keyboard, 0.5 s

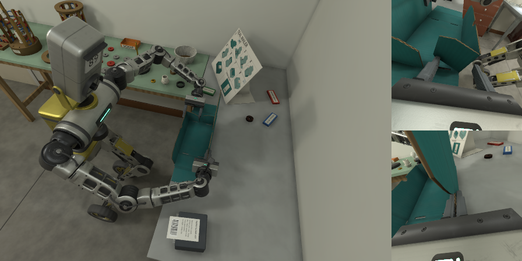R 122 852 532, 22 26 94, 98 -3 -21, 2. L 36 882 779, -21 42 -88, -97 0 23, 74. Base. Camera 907, 6 79 61, 100 -7 0

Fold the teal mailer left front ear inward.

R> x2 L> a4 s39
